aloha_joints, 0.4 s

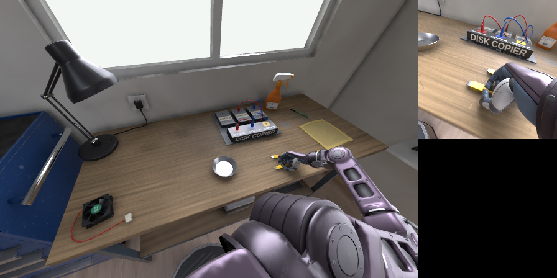R joints -54 36 65 92 103 -66 -23, 178 -512 -3, 18 46 -87, 93 -37 0, 0, tips 15 29 90, 16 44 91, 6 36 60, -8 34 54, -18 33 48. Torso joints 601. Base. Head -39 46. Camera 111 -53 524, 54 -43 -72, -62 -78 0
[-0.946, 0.628, 1.130, 1.609, 1.799, -1.155, -0.400, 0.00, 0.015, 0.029, 0.090, 0.016, 0.044, 0.091, 0.006, 0.036, 0.060, -0.008, 0.034, 0.054, -0.018, 0.033, 0.048, 0.601, 0.000, 0.000, 0.000, -0.674, 0.801]

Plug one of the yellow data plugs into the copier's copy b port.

[-0.977, 0.637, 1.178, 1.650, 1.809, -1.174, -0.353, 0.00, 0.016, 0.039, 0.086, 0.018, 0.035, 0.086, 0.006, 0.036, 0.055, -0.008, 0.034, 0.051, -0.017, 0.033, 0.045, 0.601, 0.000, 0.000, 0.000, -0.675, 0.801]
